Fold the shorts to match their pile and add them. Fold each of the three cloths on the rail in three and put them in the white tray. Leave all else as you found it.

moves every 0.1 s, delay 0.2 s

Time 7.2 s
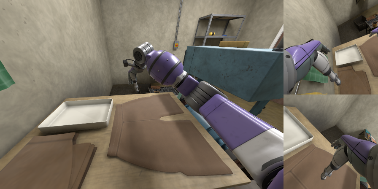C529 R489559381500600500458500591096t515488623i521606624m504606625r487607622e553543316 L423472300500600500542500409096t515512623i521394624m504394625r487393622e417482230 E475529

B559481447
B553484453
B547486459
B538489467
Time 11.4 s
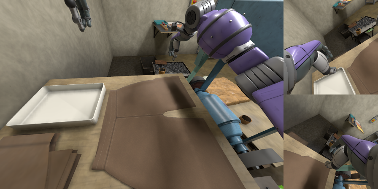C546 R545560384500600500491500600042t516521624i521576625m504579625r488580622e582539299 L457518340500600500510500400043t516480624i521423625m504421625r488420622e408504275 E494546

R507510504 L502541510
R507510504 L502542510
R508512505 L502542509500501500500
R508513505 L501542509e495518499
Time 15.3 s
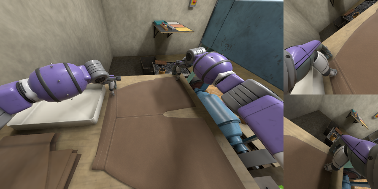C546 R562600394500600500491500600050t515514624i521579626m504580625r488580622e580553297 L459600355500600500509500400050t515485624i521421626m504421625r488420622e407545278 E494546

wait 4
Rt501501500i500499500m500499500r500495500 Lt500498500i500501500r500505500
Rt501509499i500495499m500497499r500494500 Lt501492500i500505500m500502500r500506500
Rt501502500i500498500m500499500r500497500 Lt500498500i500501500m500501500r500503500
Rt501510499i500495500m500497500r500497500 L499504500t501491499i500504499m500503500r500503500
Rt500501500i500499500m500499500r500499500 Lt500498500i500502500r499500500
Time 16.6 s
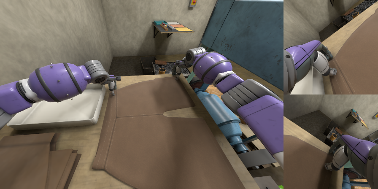C546 R562600394500600500491500600042t515518624i521574625m504576625r488574622e580553297 L459600355500600500509500400043t515483624i521426625m504424625r487426622e407545278 E494546

Rt500498501i500502501m500499501r500501500 L500504500t500501501i500498501m500503501r500499500
Rt500500501i500500501m500499500r500498500 Lt500494499i500503499m500501500r500503500
Rt500506500i500497500m500498500r500497500 Lt501487498i500507499m500502500r500503500
Rt501514497i500490498m500495499r500495500 Lt502478494i500513497m500505498r500504500
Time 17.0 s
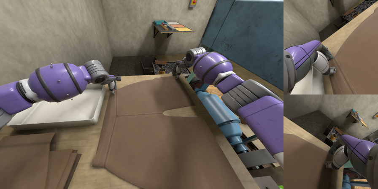C546 R562600394500600500491500600033t515524624i521570625m504574625r488571622e580554297 L459600355500600500509500400033t515476623i521430625m504427625r487429622e407545278 E494546

R501505500t502521494i500487496m500493498 Lt502478494i500512498m500506499r500503500
Rt502525492i500486496m500491498r500497500 L499503501t502480493i499512497m500508498r500504500
R501503500t501517494r500497500 L499502500t501490497m500506499r500505500
Rt500507498i499495499r500496500 L499503499t500496499i500505499m500503500r500505500
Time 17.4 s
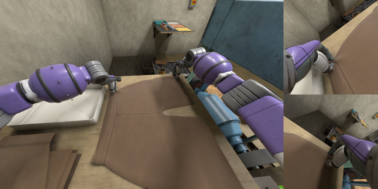C546 R562600393500600500491500600016t516534622i521562624m504569624r488567622e580554297 L459600355500600500509500400008t516459620i521440623m504432624r487433622e407546277 E494546

R500503500t499502500i499497500m500498500r500496500 L499504499t500500501i500503500m500501501r500504500
R500504500t499498502i500498501m500499501r500496500 Lt499503502i500502500m500500501r500503500
Rt499496502i500500501m500500501 Lt499505502i500501500r500503500
R501505500t499495502r500497500 Lt499506503i500500501m500500501
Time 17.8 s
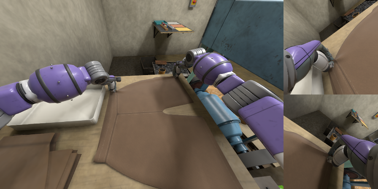C546 R562600393499600501491499600004t517542620i520559623m504564624r488562622e580554296 L459600355500600501509501400004t516457620i521441624m504436624r487438622e406546277 E494546

Lt499506502m500499501
Rt499496502i500501501 Lt499506502i500499501
R501505499t499494502i500503501r500502500 Lt499507502i500497501r500498500
Rt499493502i501504501m500501500 Lt499505502i500498501
R501505499t499498501i500501500m500499500r500499500 Lt499507503i500497501m500503501r500497500
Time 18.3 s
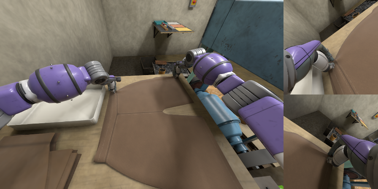C546 R562600394499600501491499600007t516539622i520558624m504564625r488559622e580554296 L459600355500600501509501400008t516462622i521441625m504436625r487441622e406546277 E494546

Rt500504499i500497499 Lt499508503i500497501
R501505499499500499500t500507498i500495499m500497499 L500505499t499509502i500497500
Rt501514495i500491497m500495498 Lt500504501i501500500r500503500
Rt502520491i499487495m500493497 L500505498t500496499i500504499m500502499r500507500
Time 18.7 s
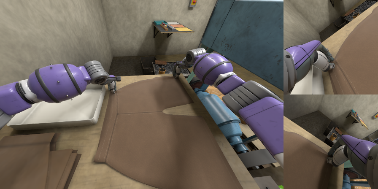C546 R562600393499600501491499600007t516539622i521559624m504564625r488558622e581554296 L459600355500600501509501400010t515464624i521439626m504437626r487438622e406546277 E494546

Rm500494498 Lt501490497i500507498m500504498
Rt501518492r500499500 Lt501488496i499508498
Rt502519491i500486495m500495499 Lt502483493i499511496m500506497
Rt502520491 Lt503478490i499514495m500507497
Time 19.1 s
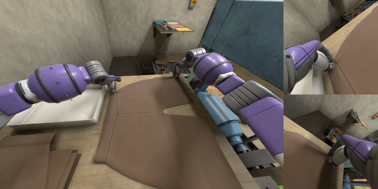C546 R562600393500600501491499600001t516542621i520558624m504560623r488558622e581554296 L459600354500600500509500400004t516459622i521442625m504440625r487444622e406545277 E494546

R501505499t502521490i500485494m501494498r500499500 L499504499t503478489i499514494m500507497
Lt503478489i499515494
R501505499t502521490i499484494r500498500 Lt503478489m501507498r500501500
Rm500494498r500499500 L499505499i500516494
Lt503477489r500501500
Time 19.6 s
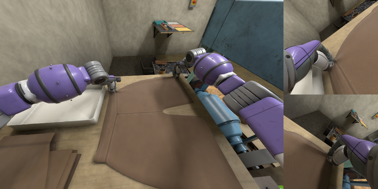C546 R562600393500600501491499600001t517543622i521558624m505560624r488556622e581554296 L459600354500600501509501400000t515457622i520442625m504442624r487445622e406546277 E494546

R501505498t502522490 Lm500507497r500501500
Rm500493498r500499500 L500505499i499517493
Rt502522489i499483493 Lr500501500
Ri499482493
Rt502523489m500493497r500499500 L499505499t504477488
hold
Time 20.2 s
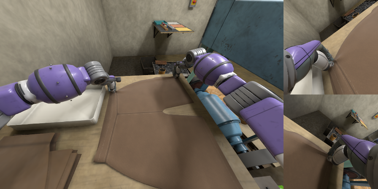C546 R562600393500600501491499600000t518543622i522558625m504559624r488555622e581554296 L459600354500600501509501400000t515457622i519442625m504442624r487446622e406546277 E494546

R501502498 L499503499
R501497497m501493497 L499499498
R501490495500500500500r500499500 L499494497500499500500
R501481493t501523488i497481492 L499488496501499500500m500507497
R501476490502501501500m500493497 L500484495502500500500
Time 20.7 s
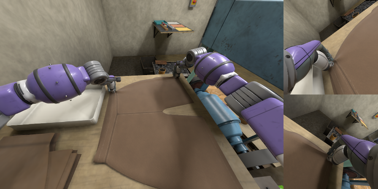C546 R562599392500600500491500600000t518544622i523559625m504558624r488554622e582554295 L459599353500600500509500400000t515457622i519442625m504443624r487446622e406545277 E494546

R501474489502501501500 L500484495502500500500
R501475488502500500500 L500484494502500500500r500501500
R501475487502500500500 L501484493503500501500
R501476486502500500500 L500485493503500501500
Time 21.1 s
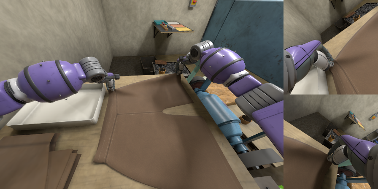C546 R562589388500600503491497600000t517544622i520559625m504557624r488553622e588553292 L459593352500600503510503401000t515457622i519442625m504443624r487446622e404544275 E494546

R501477485502500501500 L500486493502500500500
R501477484502500501500 L500486493502500500500
R501477483502500500500 L501486492503500500500e494492496
R501477482503500500500 L501487492503500500500
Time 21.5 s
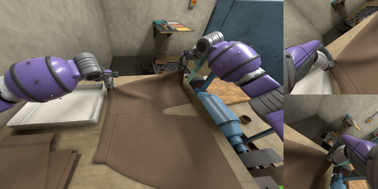C546 R563578382499600507492493599000t517544622i520559625m504557624r488553622e595552289 L459587349499600507509507401000t515457622i519442625m504443624r487447622e402542274 E494546

R502477481503500501500e517491488 L501488491502500500500
R502479480502499501500 L501488491502500501500
R502479479502499500500 L500488490503500501500
R501481479502500500500 L500489490503500500500
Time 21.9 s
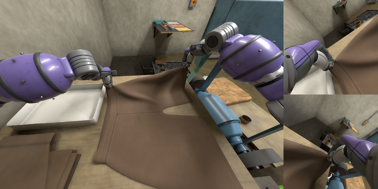C546 R563569374499599512492488599000t517544622i520559625m504557624r488553622e602549284 L460581345499599511509511401000t515457622i519442625m504443624r487447622e400539272 E494546

R502481479502500500500 L501490490502500500500
R502484481502500500500 L501492491502500500500
R502488485 L500494493
R500493491500500501500 L500496496
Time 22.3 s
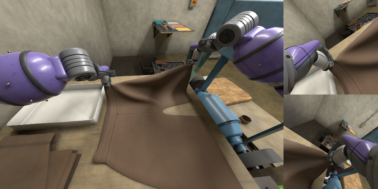C546 R564560365499599516491484598000t517544622i520559625m504557624r488553622e608547279 L460577341499599515509515402000t515457622i519442625m504443624r487447622e398538270 E494546

R500497496
hold
hold
hold
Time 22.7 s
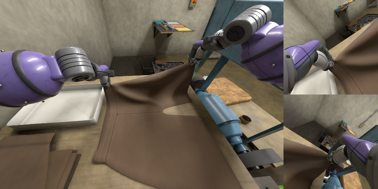C546 R564558362498599516491484598000t517544622i520559625m504557624r488553622e610545276 L460575340499599516509516402000t515457622i519442625m504443624r487447622e397537269 E494546

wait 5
B495501499
B486504495
L500499498 B474508490
L500498496501500500500 B462512485
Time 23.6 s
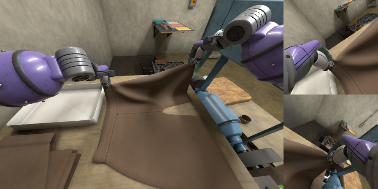C546 R564558362498599516491484598000t517544622i520559625m504557624r488553622e610545276 L460576339499599516509516402000t515457622i519442625m504443624r487447622e397537269 E494546

B451516482
B444518479
B440520478
B439520477
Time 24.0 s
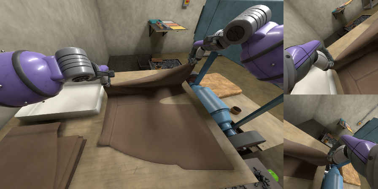C546 R564558362498599516491484598000t517544622i520559625m504557624r488553622e610545280 L460575339499599516509516402000t515457622i519442625m504443624r487447622e397537271 E494546

L499501501 B440520477
B443518479
B451515482
B460513485
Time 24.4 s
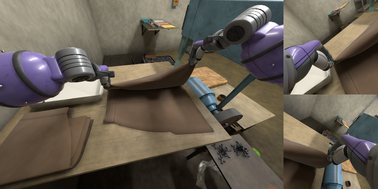C546 R564558362498599516491484598000t516544622i520559625m504557624r488553622e610545280 L460575340499599517509517402000t515456622i519442625m504443624r487447622e397537272 E494546

B471509489
L500501502 B483506493
hold
hold
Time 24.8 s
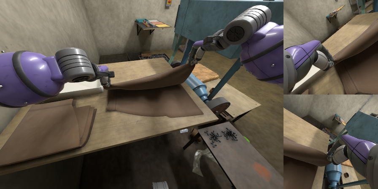C545 R565558362498599516491484598000t516544622i520559625m504557624r488553622e611545278 L460575340499599517509517402000t515456622i519442625m504443624r487447622e397537271 E494546

hold
hold
hold
hold
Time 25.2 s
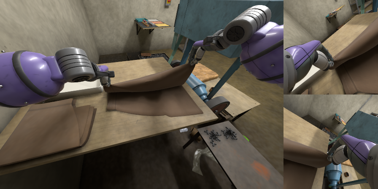C546 R564558362498599516491484598000t516544622i520559625m504557624r488553622e610545276 L460576340499599516509516402000t515456622i519442625m504443624r487447622e397537269 E494546

hold
hold
hold
hold
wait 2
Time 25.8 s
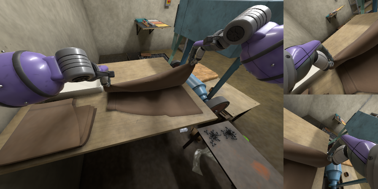C546 R564558362498599516491484598000t516544622i520559625m504557624r488553622e610545276 L460575340499599516509517402000t515456622i519442625m504443624r487447622e397537269 E494546

hold
R500500499
R501501496503499500500 L500501498503499501500
R501503492506499501500 L500502497506499501500
R502505487510498502500 L500503494510498502500
R502506484513497502500 L501504493513497502500i501518493
R502507482515497502500 L501505492515497502500
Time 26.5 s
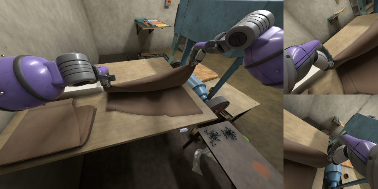C546 R565559360497598522490478597000t516544622i520559625m504557624r488553622e613546273 L460576339497597523510523403000t515456622i519442625m504443624r487447622e396538269 E494546

R502507481515497503500 L501505492515497503500t503477489m501507497
R502508480516497503500 L501505492515496503500
R502508481516497503500 L501506492515496502500e503513499
R502509481515496503500 L501506492516497503500t502477489i497518493m500507497
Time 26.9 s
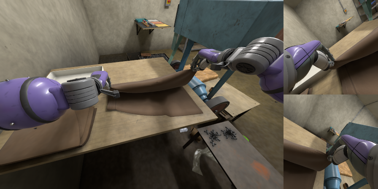C546 R566562353493590543488457589000t516544622i520559626m504557624r488553622e622544257 L460577336492590543513543411000t516456622i523443625m504444624r487447622e396544267 E494546

R502508481515496502500 L501506492516497503500t502477488r500501500
R501509481515496502500 L501506492515496503500
R501508483513496503500 L501505493514497502500t503476488i497519492m501508497
R501506487511497502500 L501504495511498502500
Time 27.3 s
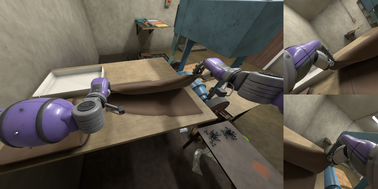C546 R566565345487577562485437576000t516545622i520560626m504557624r488553622e627533244 L460580334486578562515563424000t516456622i523443626m504444625r487448622e397550266 E494546

R500504490508498502500 L500503496508498501500r500501500
R500502495505499501500 L500502498m500508496
Lt504476488
R501500500500500500500 L500500500501500501500
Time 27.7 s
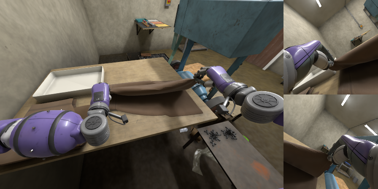C546 R566567340482568572484426566000t517545622i520560626m504557624r488553622e628526240 L460581332483567572516574435000t515455622i521442626m505444625r487449622e399556266 E494546

L500500500
R500499500
Li499520491
hold
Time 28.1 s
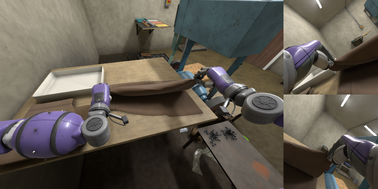C546 R567567340482567572484426565000t517545622i520560626m504557624r488553622e628526240 L461581332482567572516575435000t515455622i521442626m504444625r487449622e399557266 E494546

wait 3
R499497507499500500500 L499499503499500499500e500494503
R497494514498500499500 L498498506497500499500e499493503
R495490523496500499500 L497497511496500499500e499493502
R494486528495500499500 L497496514495500499500e499492502
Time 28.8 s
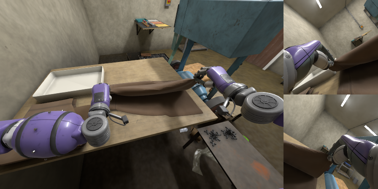C546 R566567341482567572484426566000t517545622i520560626m504557624r488553622e628527240 L461581332482567572516574435000t515455622i521442626m504444625r487449622e399556266 E494546

R494483532495500499500 L496494516495500499500
R493482533495500499500 L496492517494500499500
R492480533494500498500 L496492517494500498500
R492480531494500498500 L496491517494500498500
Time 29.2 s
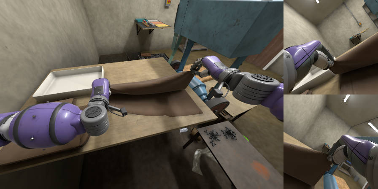C546 R564562352483572567483431570000t517545622i520560626m504557624r488553622e626538247 L459579338483572567517569430000t515455622i521442626m504444625r487449622e399553267 E494546

R492480531494500498500 L495489518494500498500
R493479530494500498500e483501535 L495488518494500498500
R493477530494500498500e481496535 L495487519494500499500e501485506
R493475530495500498500e479494535 L495485519494500499500e502483507
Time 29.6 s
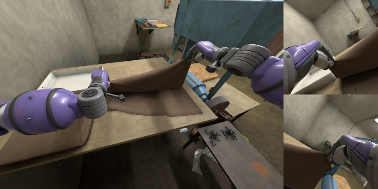C546 R561554366485579560481438576000t517545622i520560626m504557624r488553622e620546261 L457576345485578560519562424000t515455622i521442626m504444625r487449622e399549269 E494546

R494476529495500499500 L495483519494500498500
R494478526495501499500 L496484518494500498500
R495480520496501499500 L497486514496500499500
R496485514497500499500 L497490510497500500500
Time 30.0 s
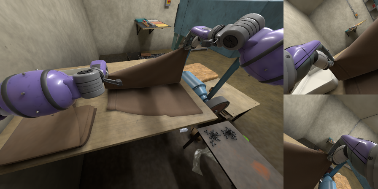C546 R557544378486584552479446581000t517545622i520559626m504557624r488553622e611543276 L455570353487584553521554419000t515455622i521442626m504444625r487449622e399542271 E494546

R499492507 L498495505
L499497502
L500499500
hold
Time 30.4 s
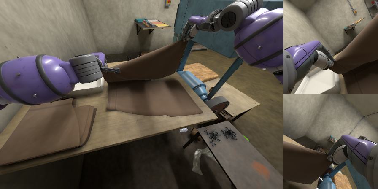C546 R556538385487587548479450584000t517545622i520559626m504557624r488553622e604540284 L454566357487587548521550416000t515455622i521442626m504444625r487449622e401539273 E494546

hold
hold
hold
hold
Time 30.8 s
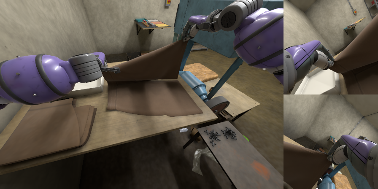C546 R556538385488587549479450584000t517545622i520559626m504557624r488553622e604540284 L454565358487586549521550416000t515455622i521442626m504444625r487449622e401539273 E494546

hold
hold
hold
hold
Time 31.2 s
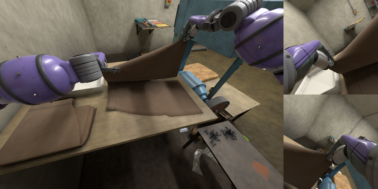C546 R556538385488586549479450584000t517545622i520559626m504557624r488553622e604540284 L454565357487586549521550416000t515455622i521442626m504444625r487449622e401539273 E494546

hold
hold
hold
hold
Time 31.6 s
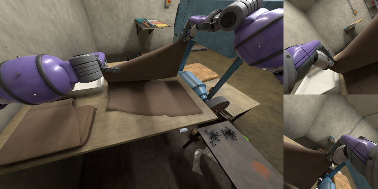C546 R556538385488586549479450584000t517545622i520559626m504557624r488553622e604540284 L454565357487586549521550416000t515455622i521442626m504444625r487449622e401539273 E494546

hold
hold
hold
hold
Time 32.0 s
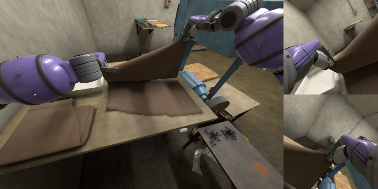C546 R556538385488586549479450584000t517545622i520559626m504557624r488553622e604540284 L454565357487586549521550416000t515455622i521442626m504444625r487449622e401539273 E494546

hold
hold
hold
hold
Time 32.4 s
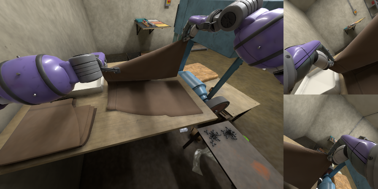C546 R556538385488586549479450584000t517545622i520559626m504557624r488553622e604540284 L454565357487586549521550416000t515455622i521442626m504444625r487449622e401539273 E494546

hold
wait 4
R501506498 L500503499
R501512496 L501506497501500500500
R502518493501500500500 L501508494
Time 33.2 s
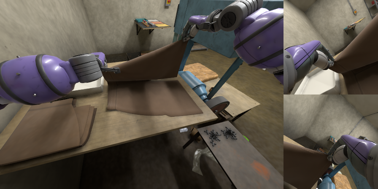C546 R556538385488586549479450584000t517545622i520559626m504557624r488553622e604540284 L454565357487586549521550416000t515455622i521442626m504444625r487449622e401539273 E494546

R502522490502500501500 L501509493502500500500
R504524488503500501500 L502511492503500501500
R504523485503500501500 L503512490503500501500
R504522481503500501500 L502511489503500501500e497505496
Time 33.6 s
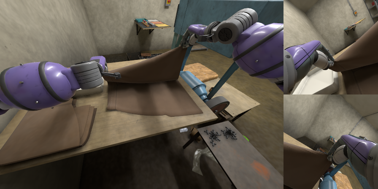C546 R557546381487585550479448583000t517545622i520559626m504557624r488553622e607543280 L455569355487585551521552417000t515455622i521442626m504444625r487449622e400541272 E494546

R504520479503500501500 L502510489503500501500
R505520478503500500500 L503509489503500501500
R506521477503500500500 L503510489503500501500
R506520476503500501500 L503510488503500500500
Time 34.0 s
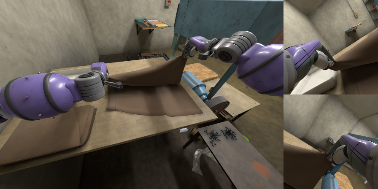C546 R559555373486583555480444580000t517545622i520559626m504557624r488553622e614547271 L456574351486583555520556420000t515455622i521442626m504444625r487449622e399544271 E494546

R506519475503500501500 L503510488503500500500
R506518474503500501500 L503510487503500501500
R506518474503500501500e513489474 L503509488503500501500
R506519474503500501500 L503510488503500501500
